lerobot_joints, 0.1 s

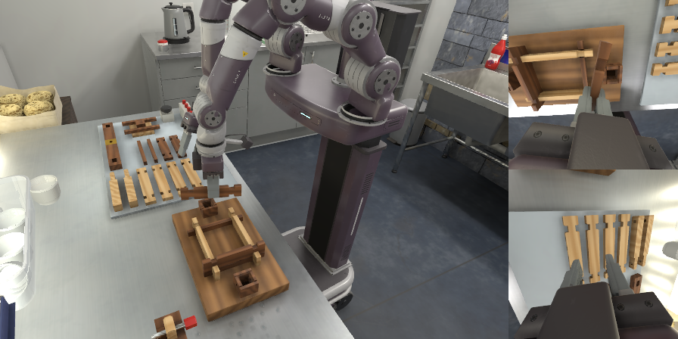R joints -9 28 40 109 -1 -24 -84, 440 -129 114, 44 7 -90, 90 5 44, 42. L joints -11 38 22 92 0 27 -9, 464 111 141, 0 0 -100, -35 -93 0, 11. Torso joints 793. Base. Camera 714 712 673, -43 -69 -58, -86 50 4
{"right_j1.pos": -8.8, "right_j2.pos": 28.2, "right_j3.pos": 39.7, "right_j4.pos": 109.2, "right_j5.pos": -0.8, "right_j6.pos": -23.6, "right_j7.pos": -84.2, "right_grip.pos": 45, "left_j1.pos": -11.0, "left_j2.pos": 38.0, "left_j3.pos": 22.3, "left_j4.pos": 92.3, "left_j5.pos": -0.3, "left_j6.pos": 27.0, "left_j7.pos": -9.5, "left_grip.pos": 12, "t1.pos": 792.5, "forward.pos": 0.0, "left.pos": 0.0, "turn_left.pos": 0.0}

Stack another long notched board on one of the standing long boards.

{"right_j1.pos": -5.5, "right_j2.pos": 32.7, "right_j3.pos": 33.2, "right_j4.pos": 104.3, "right_j5.pos": -3.2, "right_j6.pos": -3.5, "right_j7.pos": -80.5, "right_grip.pos": 45, "left_j1.pos": -9.1, "left_j2.pos": 39.1, "left_j3.pos": 23.0, "left_j4.pos": 91.8, "left_j5.pos": -0.4, "left_j6.pos": 25.8, "left_j7.pos": -2.3, "left_grip.pos": 0, "t1.pos": 792.5, "forward.pos": -0.1, "left.pos": -0.2, "turn_left.pos": 0.0}
